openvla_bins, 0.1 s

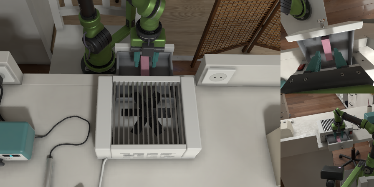R 15 -98 907, -5 53 84, 100 1 5, 42. Camera 842, 5 -44 -89

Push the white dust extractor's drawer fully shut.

128 114 129 125 129 128 115
